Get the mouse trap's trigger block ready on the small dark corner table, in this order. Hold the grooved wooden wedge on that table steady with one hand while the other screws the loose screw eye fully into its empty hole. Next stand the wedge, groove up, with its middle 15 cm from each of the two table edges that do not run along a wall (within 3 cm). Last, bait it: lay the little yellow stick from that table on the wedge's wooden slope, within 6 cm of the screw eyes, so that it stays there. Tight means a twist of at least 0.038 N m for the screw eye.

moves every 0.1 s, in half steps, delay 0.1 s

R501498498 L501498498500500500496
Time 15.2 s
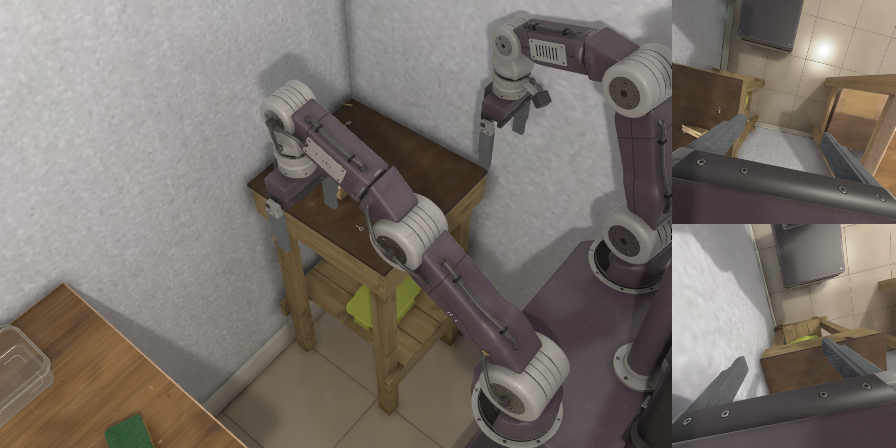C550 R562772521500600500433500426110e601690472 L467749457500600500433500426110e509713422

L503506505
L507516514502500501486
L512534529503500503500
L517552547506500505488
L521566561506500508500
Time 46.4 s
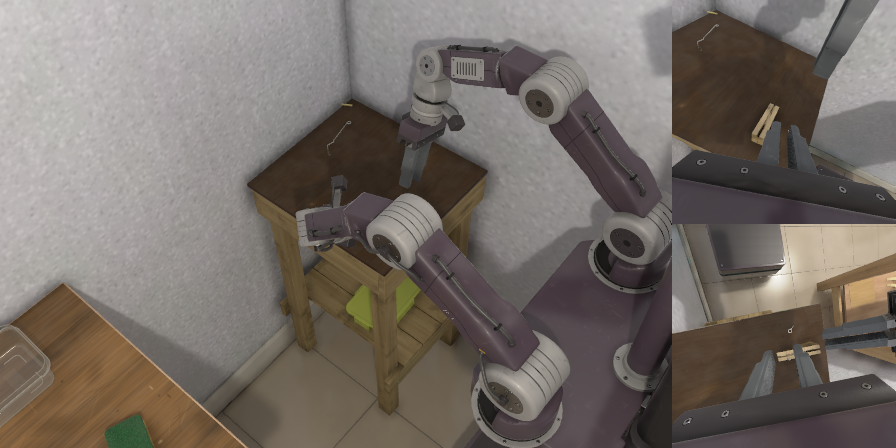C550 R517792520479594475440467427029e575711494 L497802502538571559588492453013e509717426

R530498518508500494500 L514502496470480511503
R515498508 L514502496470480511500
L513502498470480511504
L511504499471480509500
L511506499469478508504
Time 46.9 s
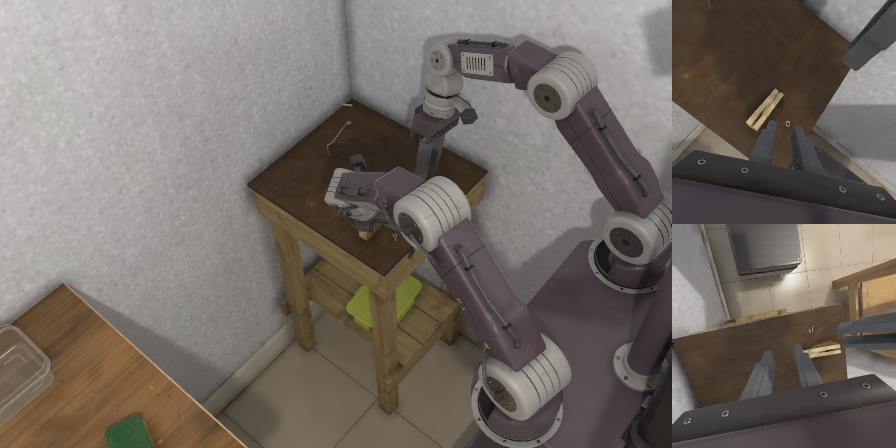C550 R524791525483597480439474425029e578709494 L500803502521588542596490472024e519711429

L513506498468478509500
L511508496470480511500
L514516496470480511500
L517528496471478509492
L518544497474480509500
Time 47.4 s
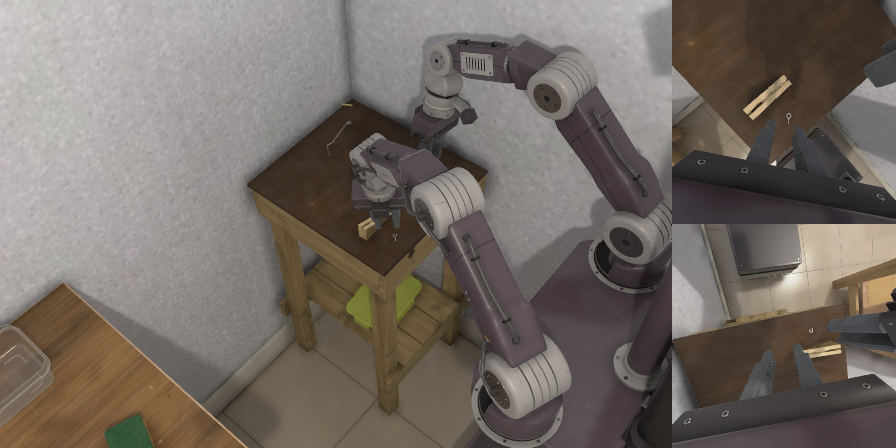C550 R524791525484597480439474425029e578709494 L503807502506598516600495495028e526717439

L515556498476484509490
L511548496482488505500
L507530498489492504500
L504512498
hold
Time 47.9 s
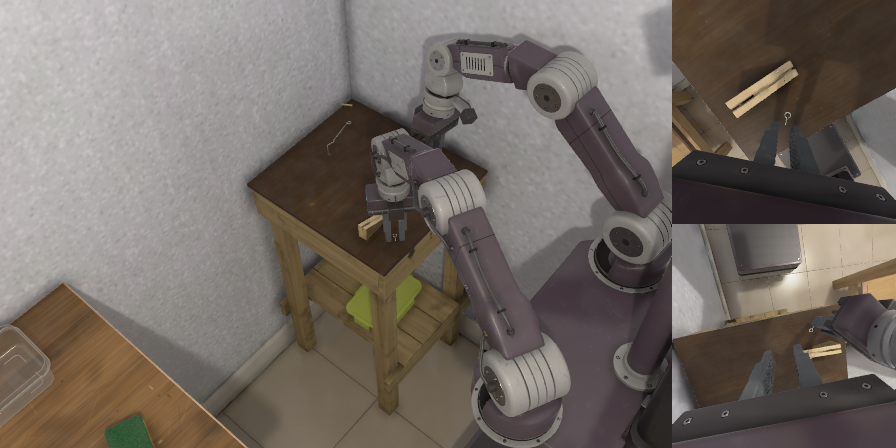C550 R524792525484597480439474425029e578709494 L506817502500600500600500506018e528726446

hold
L500498497
hold
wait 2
R498498496 L500498497
hold
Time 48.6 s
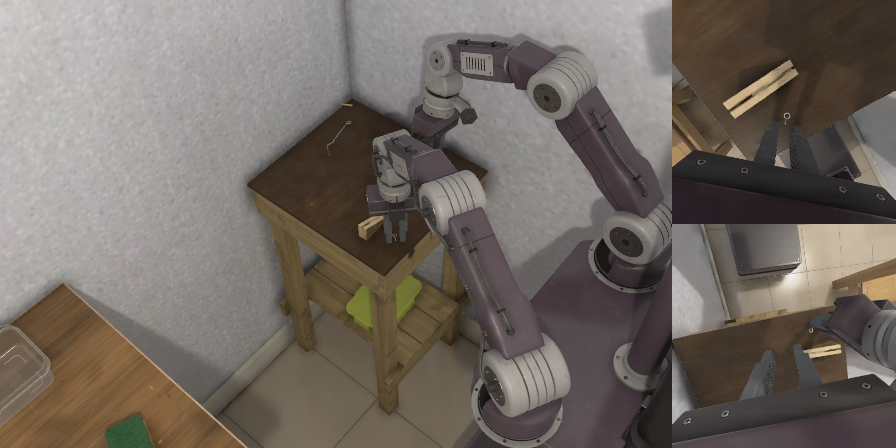C550 R524791525484597480439474425029e578709494 L506818502500600500600500507018e528726446

hold
hold
L500500497500500500497
L501506498
L501510498
L501510498
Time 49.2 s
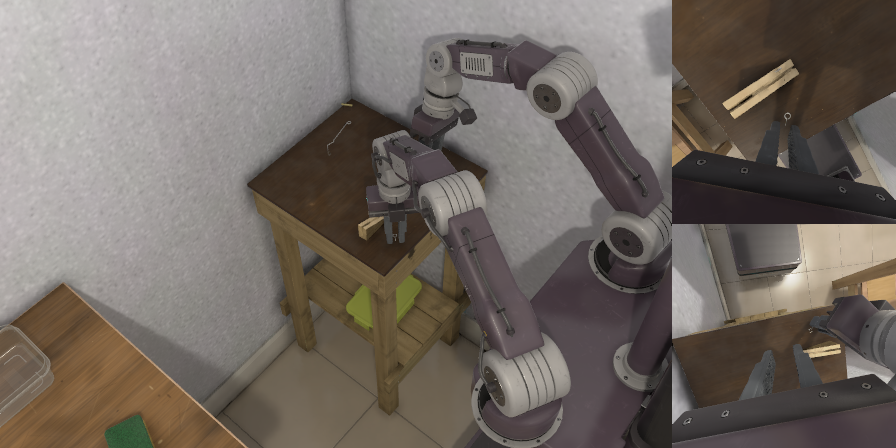C550 R524791525484597480439474425029e578709494 L506819502500600500600500507015e528726446

L503508497
L501508496
L500506497
L500504497
L501504498
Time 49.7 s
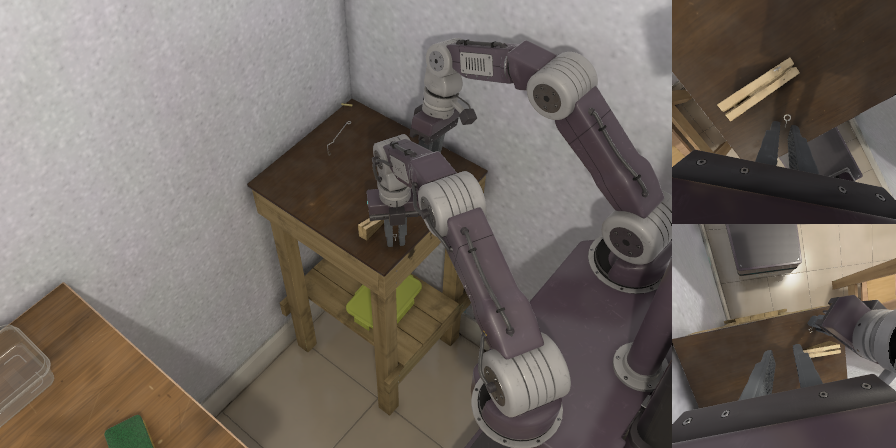C550 R524791525483597480439474425029e578709494 L506821502500600500600500507015e528727447

L501504498
L500498497
hold
hold
L501498498
hold
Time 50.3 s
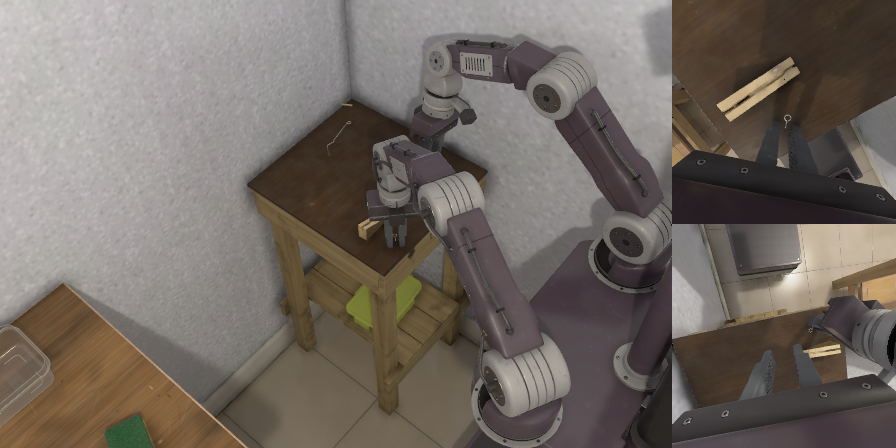C550 R524791525484597480439474425029e578709494 L506821502500600500600500507015e528728447

hold
L501500498
L501500498500500500485
hold
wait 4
R497496495 L497492497504502498500
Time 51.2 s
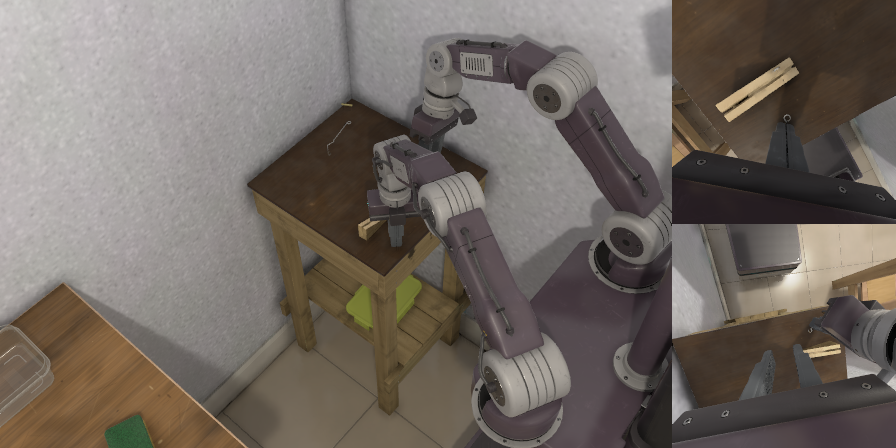C550 R524791525483597480439474425029e578709494 L507821502500600500600500507000e528728447

R491494492499500502500 L497482497510506498500
R481492486496500505500 L496466499518512495500
R475490480493500505500 L493452499525516493500
R470488479493500505500 L486448498529518491500
R469488478495500506500 L483454498530520489500
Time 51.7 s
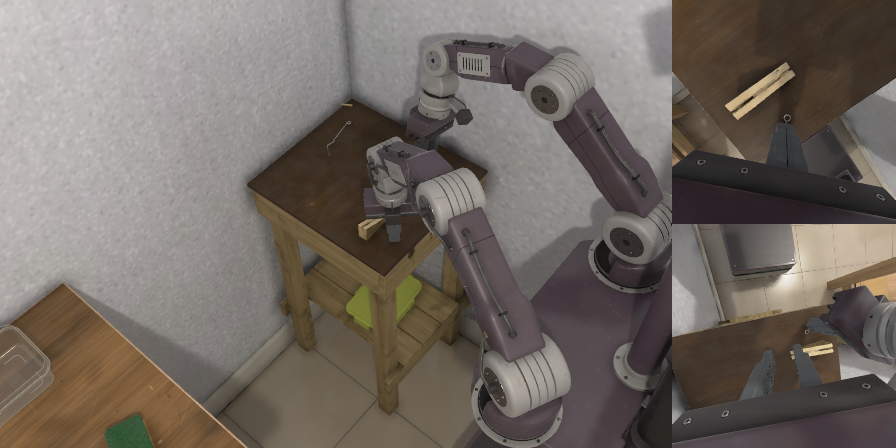C550 R519790522481595477440470426029e576710494 L505814502505599514600495497000e525717439

R469488478495500506500 L484468500530520489500
R469488478493500505500 L487480499530520489500
R467488480492500506500 L490486499529520491500
R467488480493500508500 L489486498529522491500
R469488478493500508500 L489486498530522489500
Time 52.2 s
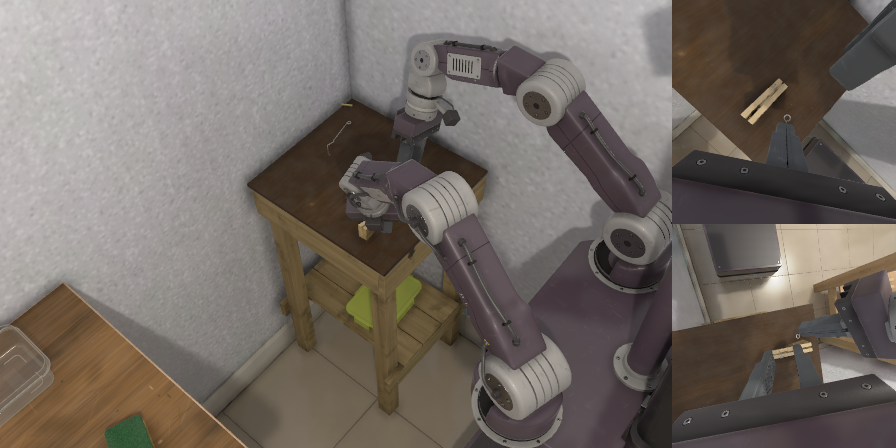C550 R512788517477593472441464428029e573713494 L502808502517592536597490479000e521712432

R470490476492500506500 L489488498532520491500
R470492476492500506500 L487488499532520491500
R469494478491500508497 L487488499532522491500
R469498478492500506500 L486488501532522491500
R472506478495500506500 L486488501531520492500
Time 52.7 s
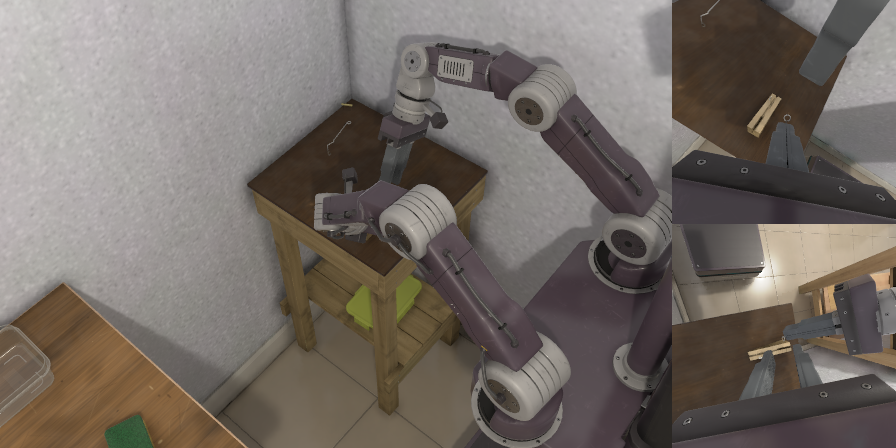C550 R502785512471589465444455431028e569717494 L498805502535575556590491457000e509717427

R479516479496500505495 L487488499529520491500
R483522480497500503491 L487488499530520489500
R488524484497500503500 L487488499529518491500
R492522488 L489490498525516493500
R497516492 L493492499518512495500
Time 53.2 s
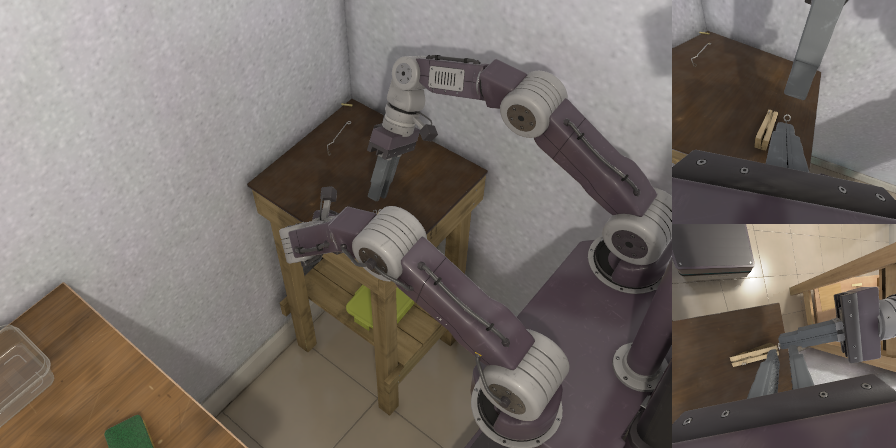C550 R497790507469587462445451432017e567718494 L494802503550557565581496441000e501725426

R498508493499502502500 L498496499511508496500
R500502497
hold
hold
hold
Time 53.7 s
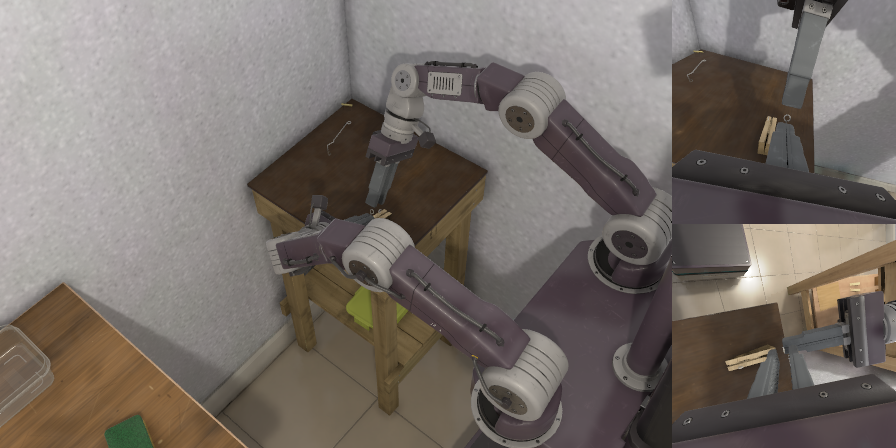C550 R496792506468587462445450433017e567719493 L493801502555550567577500436000e498731426

hold
hold
L503498500
hold
hold
L503498500
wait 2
R503506497500498500495
R500514494498498499500
R497516492
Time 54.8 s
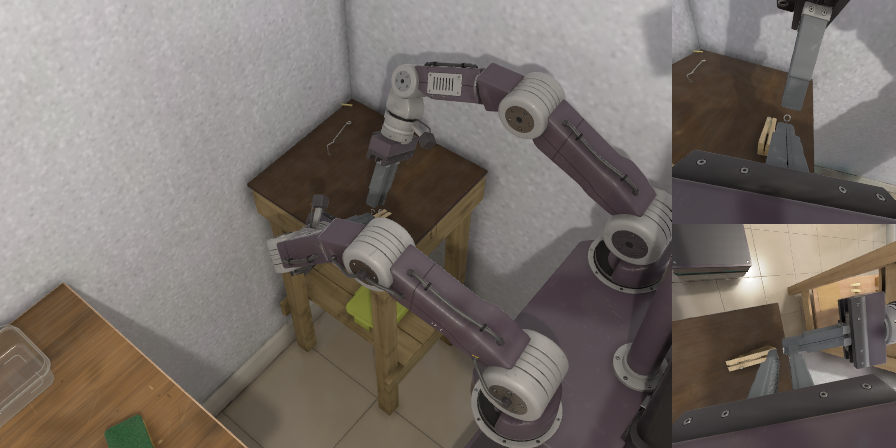C550 R496794506469587461445450433013e566720494 L493801503555550567577500436000e498731426

R495514493
R497508495
R498506496 L501498498
hold
hold
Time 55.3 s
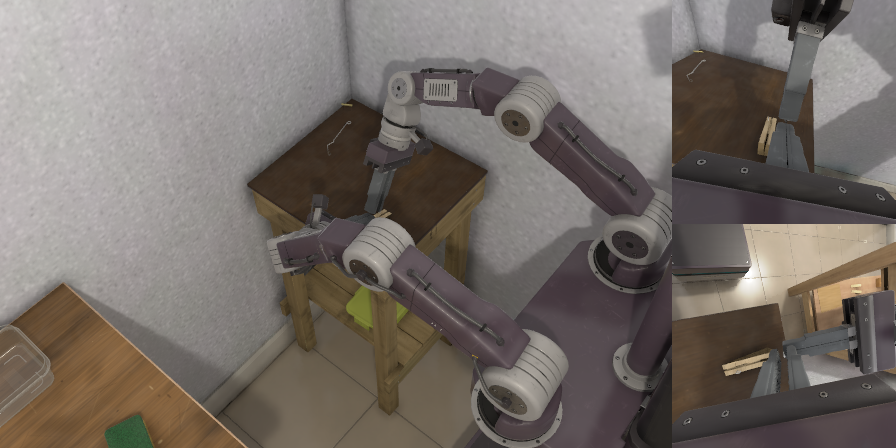C550 R495797505469587461445450433012e565721494 L493801503555550567577500436000e498731426

hold
R504498498500500500488
hold
hold
hold
L501498498500500500540
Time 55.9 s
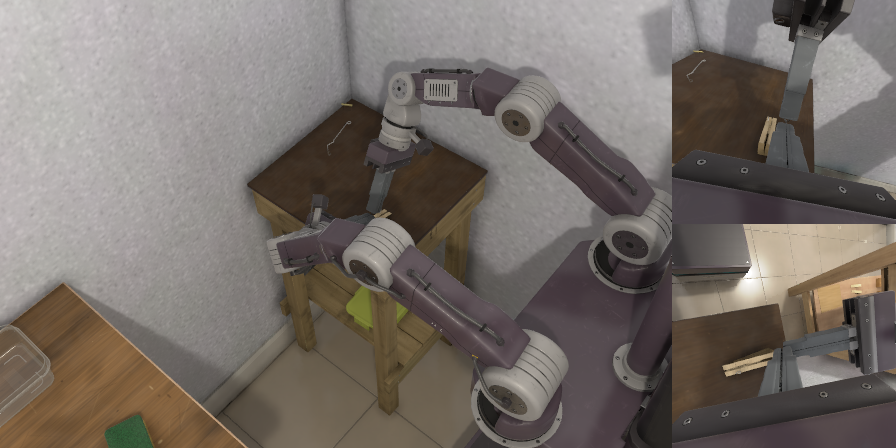C550 R495797505469587461445450433001e565721494 L493801503555550567577500436000e498731426

L501498498500500500540
L501498498500500500540
L503498500500500500527
hold
hold
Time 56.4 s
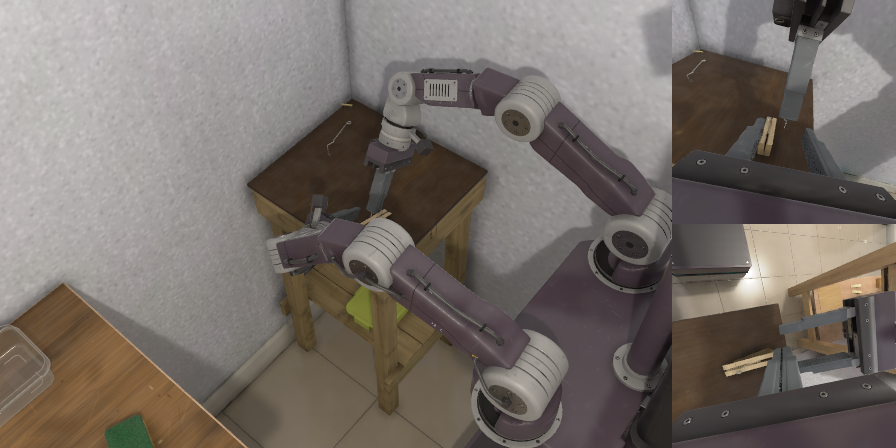C550 R495797505469587461445450433001e565721494 L493801503556550567577499436056e498731426

R502498501502498501500 L500502500
R503500503504492501500 L496506502
R505504504507484501500 L490512505
R508506507510474501500 L486520509
R508508509511468502500 L485528514500500500497
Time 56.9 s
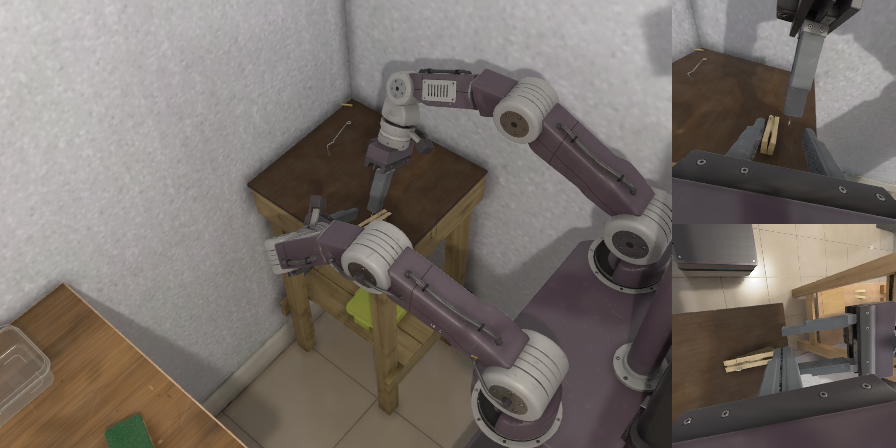C550 R495797506472588462451452427001e565722494 L492803504556550567577499436056e497733426

R508508512514464502500 L490534515
R509508511514464502500 L497536516
R509508511514462502500 L504536517502498501495
R509508511514462502500 L510532516502498501490
R509508511514464502500 L512530513
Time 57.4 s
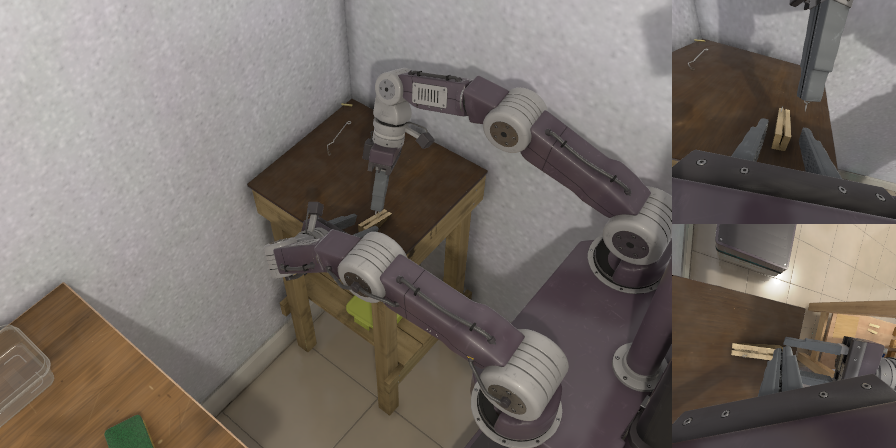C550 R497800509482592465479462410001e561728495 L490813508556550567577499436043e495744429

R509510511516464503500 L511524509
R511510509516464503500 L508514507
R511508509516464503500 L505506504
R509508508516464503500
R508508509516462503500 L501498498500500500460
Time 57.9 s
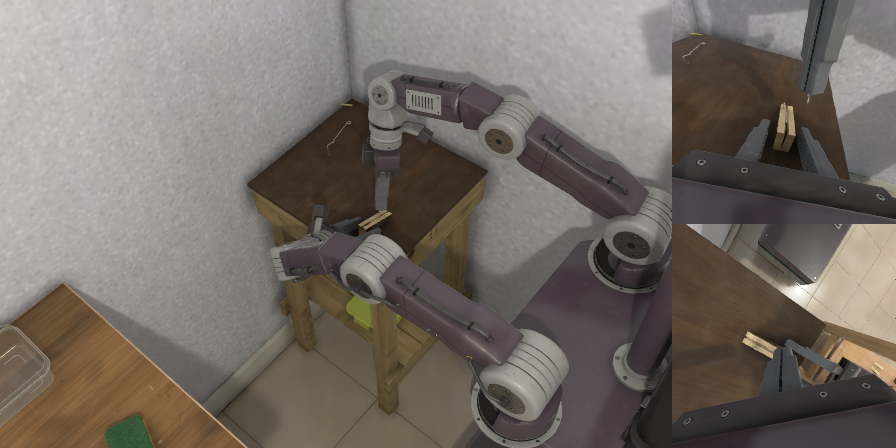C550 R499802512490596474511475404001e559732494 L492817510555550567577499436043e496748431

R508510509516462500500 L501498498500500500460
R508512509514464499500 L501498498500500500460
R508512507514464499500 L501498498500500500460
R508512507513462501500 L501500498
R508512507513462501500
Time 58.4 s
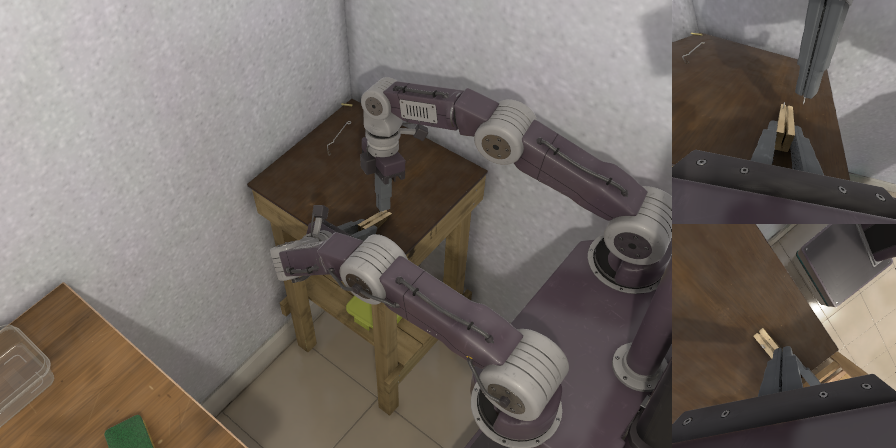C550 R501806514498599484543487411001e557732492 L492817510556549567577499436021e495748431

R508514507513464501500 L501502498
R506512505514464502500
R506512505514464502500
R505512507514468502500
R505508504510476501500
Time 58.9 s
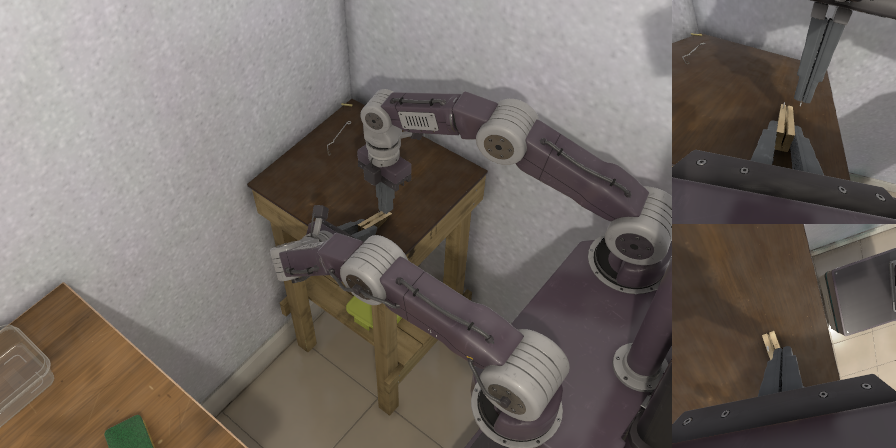C550 R502809516500600496570497429001e556729489 L492817510556549567577500436021e495748431

R504504501507484501500
R502502501504492501500
hold
hold
hold
R499504507
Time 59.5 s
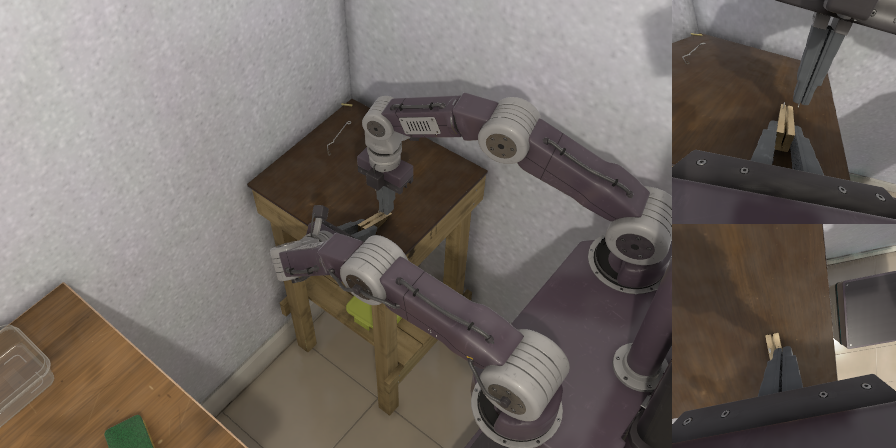C550 R502811517500600500577500437001e557727487 L492817510556549567577500436021e495748431

R494510513
R496512510
R499508504
hold
hold
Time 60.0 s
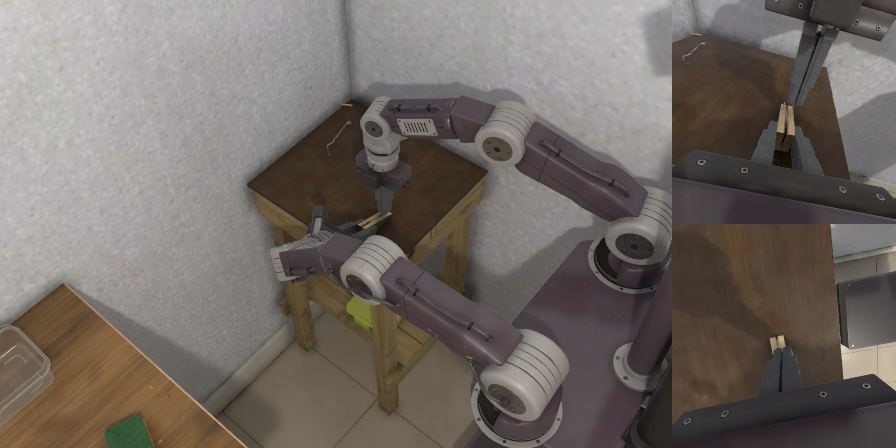C550 R501813519500600500577500436001e556730488 L492817510556549567577499436021e495748431

hold
R501500498
hold
R500502500
R500502500
R501502498
R501502498
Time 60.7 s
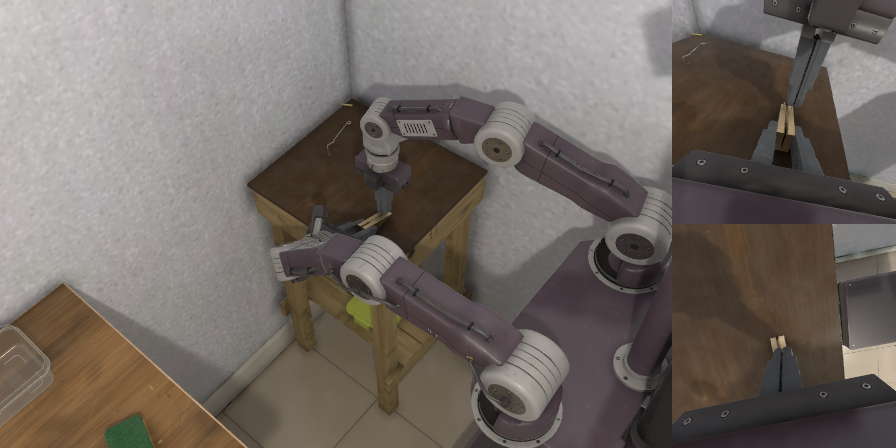C550 R501814519500600500577500436001e556731489 L492817510556549567577500436021e495748431

R501502498
R501502498
hold
R501502498
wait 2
R501502498500510500500
R501502498500528500500
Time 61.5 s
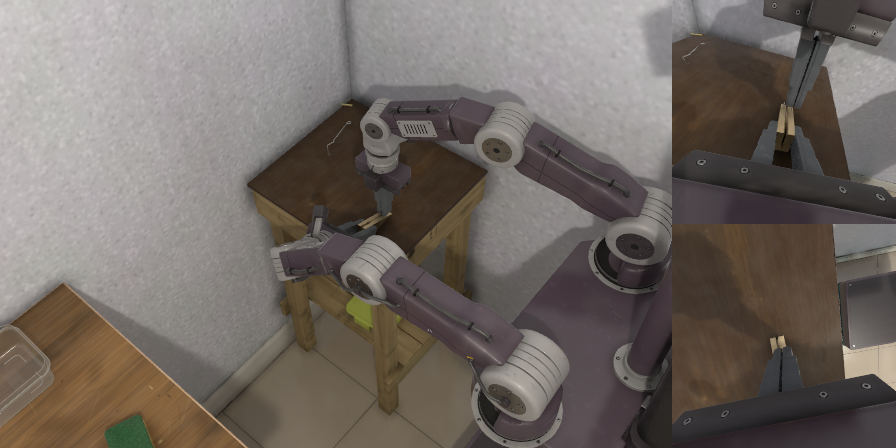C550 R501814519500600500577500436001e556731488 L492817510555549567577500436021e495748431

R501502498500556500500
R501502498499586502500
R501502498499606502500
R501502498499614502500
R501500498498616499500
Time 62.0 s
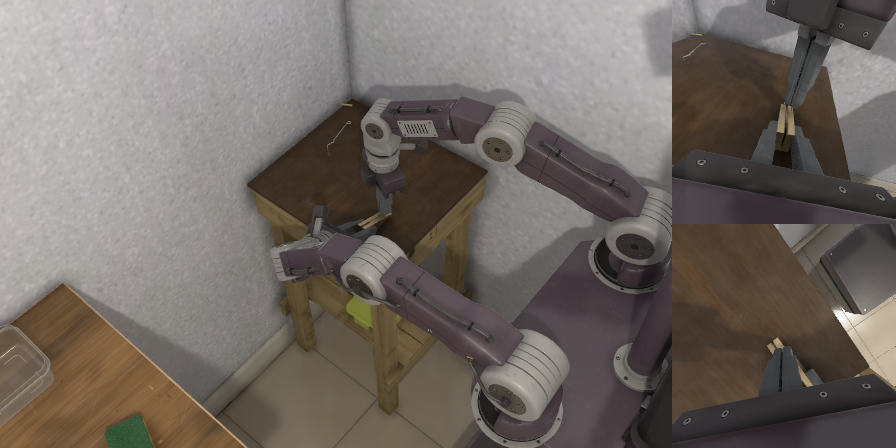C550 R501814519499600500530501405001e556730488 L492817510555549567577500436021e495748431

R501500498498616499500
R501502498500614500500
R501502498500614503500
R501500498500614503500
R501498498499614502500
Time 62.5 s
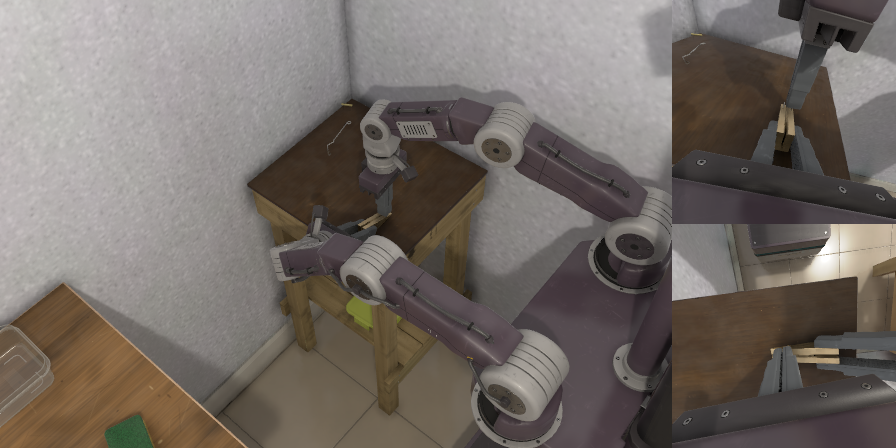C550 R501814519500600501433500425001e556730488 L492817510556549567577500436021e495748431

R500500500500614500500
R500500500500614500500
R501502498500614500500
R501502498499614502500
R501502498499614502500
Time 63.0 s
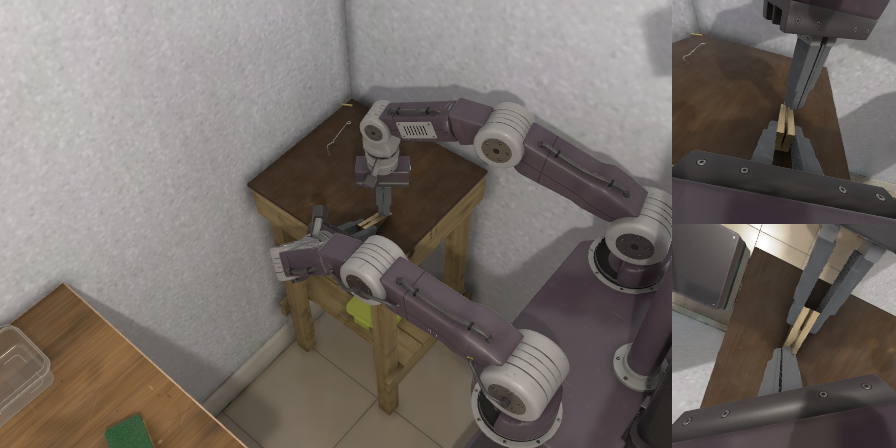C550 R501815519500600501402500519001e555731488 L492817510555549567577500436021e495748431

R501502498499614502500
R501502498500614500500
R501500498500614500500
R501502498500614500500
R501502498499614502500
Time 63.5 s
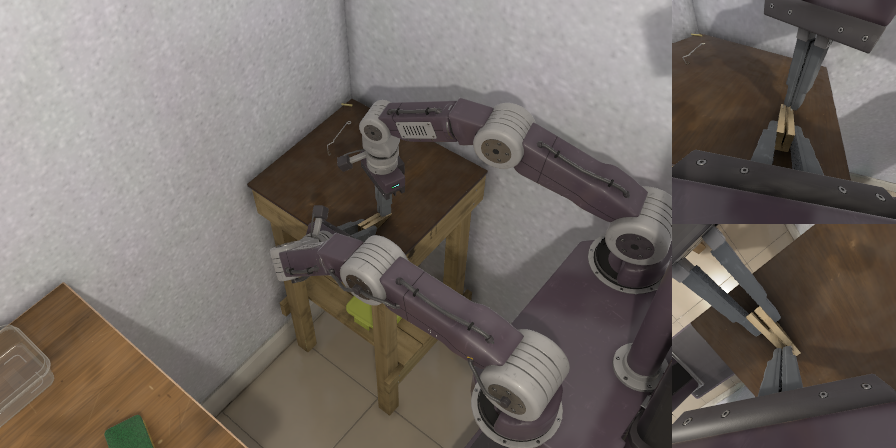C550 R501815519500600501475499597001e555731488 L492817510556549567577500436021e495748431

R501502498499590502500
R501502498500546500500
hold
hold
hold
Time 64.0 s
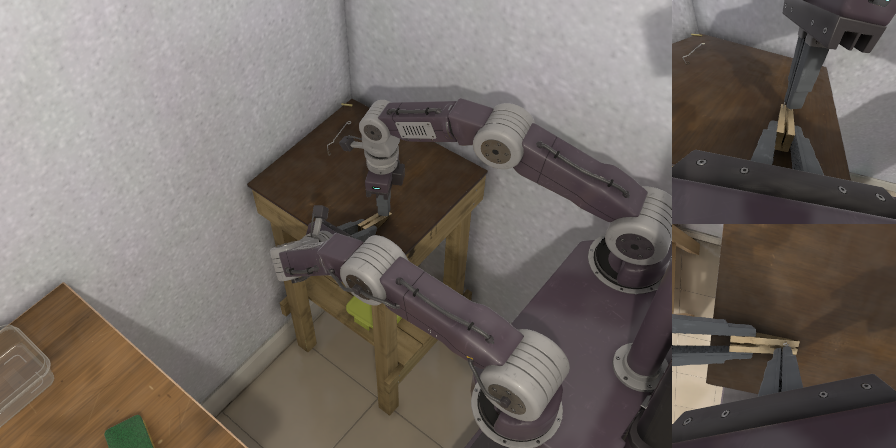C550 R501815519500600501526499597001e555731488 L492817510556549567577500436021e495748431

R501502498500500500514
hold
hold
hold
R502498501499476502500
R502498501499434502500
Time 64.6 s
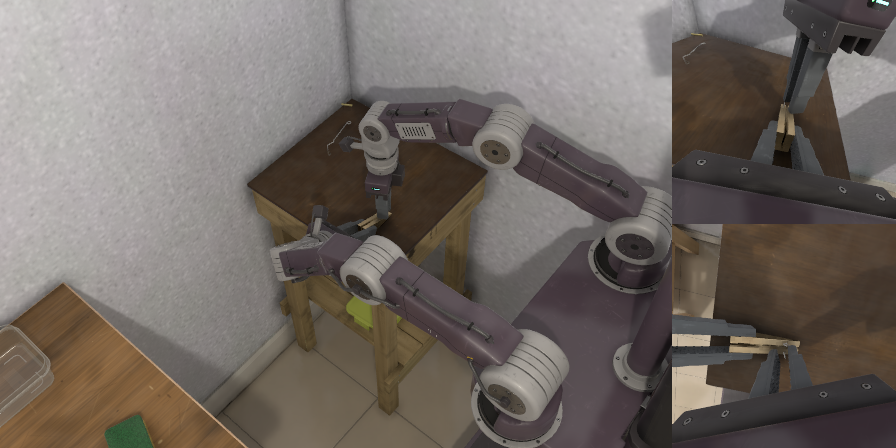C550 R501815519500600500520500598015e555732489 L492817510556549567577500436021e495748431

R503498500500404500500
R501498498500394500500
R501498498500392500500
R501498498500392500500
R501498498500392500500
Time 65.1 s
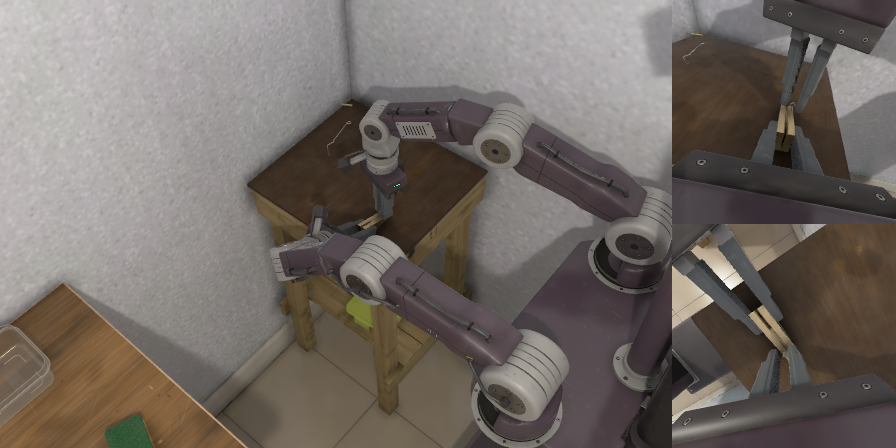C550 R501815519500600500442500581015e555731489 L492817510555549567577500436021e495748431

R503500500498392499500
R503500500498394499500
R503498500500394500500
R501498498500392500500
R501498498500392500500
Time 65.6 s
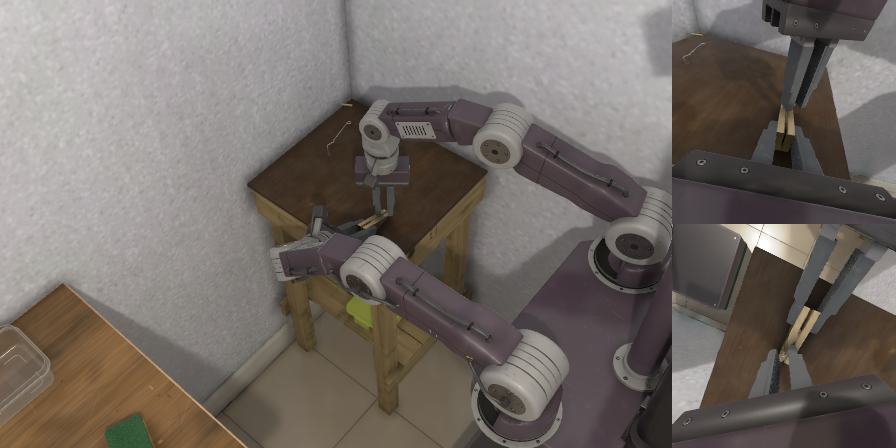C550 R501815519500600500401500488015e555732489 L492817510555549567577500436021e495748431

R501500498500392500500
R503498500500392500500
R503498500500392500500
R503498500498394499500
R501500498498394499500
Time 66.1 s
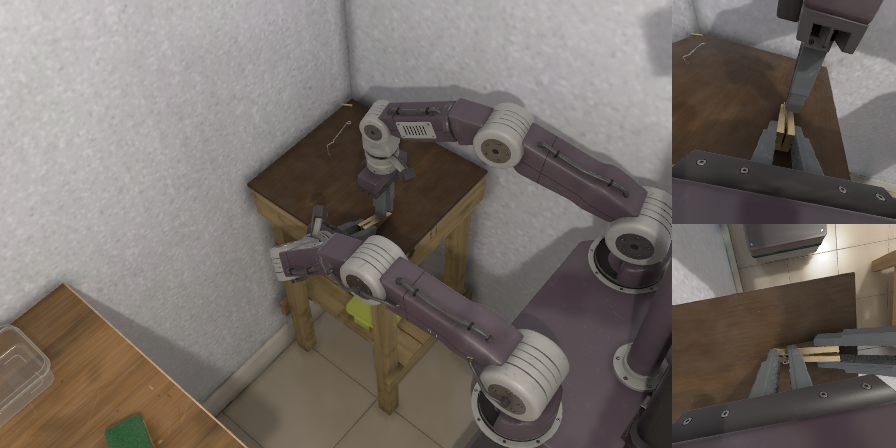C550 R501815519500600500445500416015e555731489 L492817510555549567577500436021e495748431

R501500498500392500500
R501498498500392500500
R503498500500392500500
R503500500500392500500
R502498501500392500500
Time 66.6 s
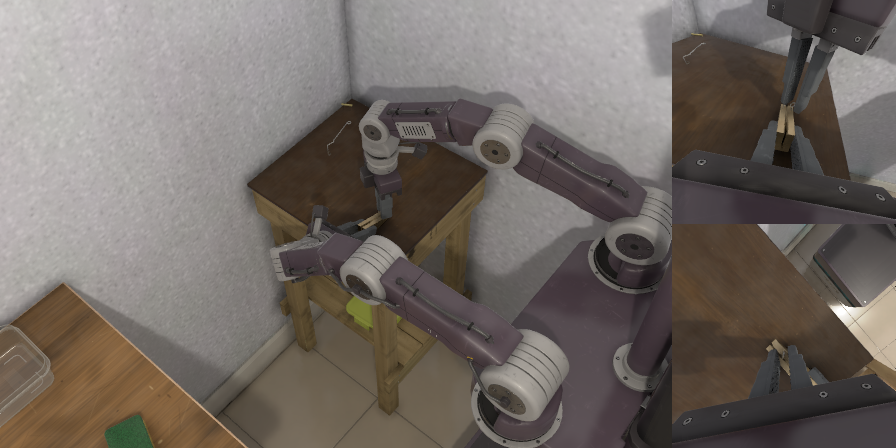C550 R501815519501600500538500408015e555732489 L492817510555549567577500436021e495748431

R501498498500394500500
R501498498500394500500
R501498498500392500500
R503500500500392500500
R503500500499392502500
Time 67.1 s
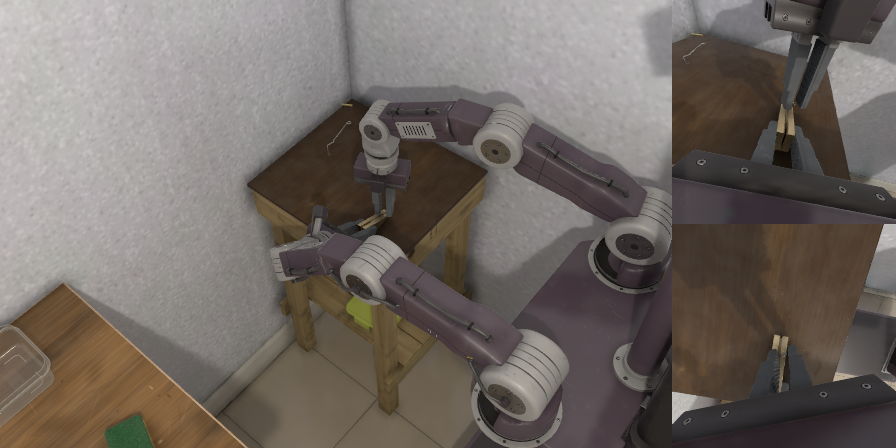C550 R501815519501600500598500479015e555731488 L492817510555549567577500436021e495748431

R500498500499392502500
R501498498500392500500
R501500498500394500500
R501498498500416500500
R503498500500456500500
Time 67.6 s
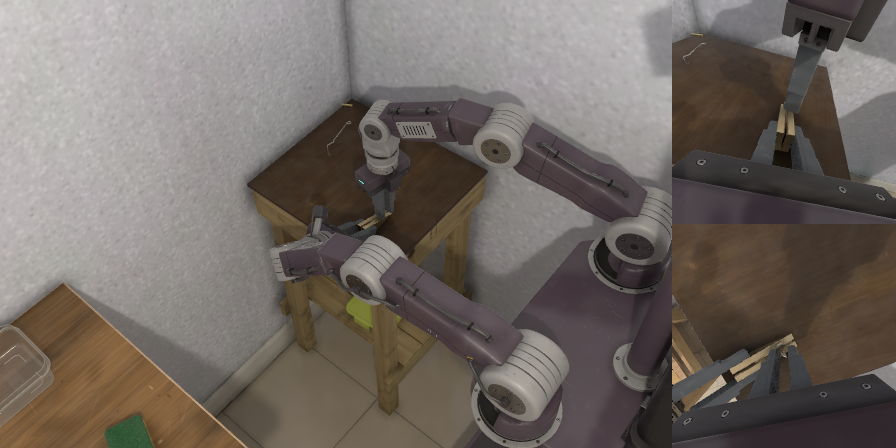C550 R501815519500600500573500568015e555731489 L492817510555549567577500436021e495748431

hold
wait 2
R500498500
R500498500500500503485
R501498498
R501498498500500500500
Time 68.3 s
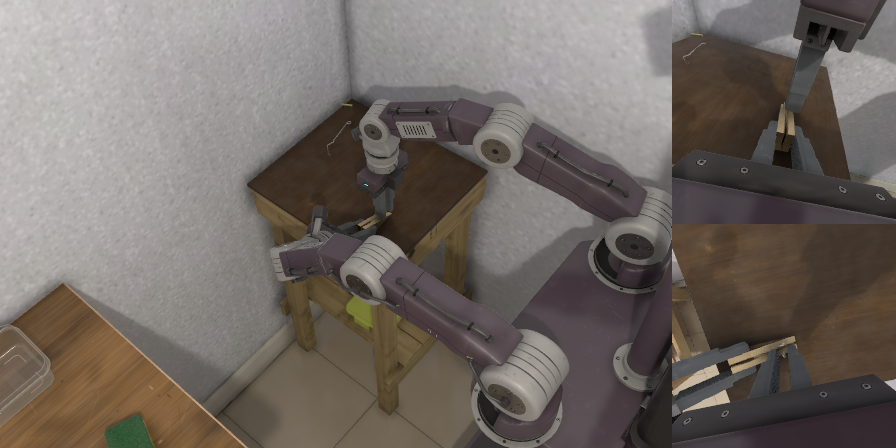C550 R501815519500600500565500576015e555731489 L492817510555549567577500436021e495748431

hold
R501498498500508500500
R503498500500544500500
R503498500500582500500 L504502498499500502500
R503498500500604500500
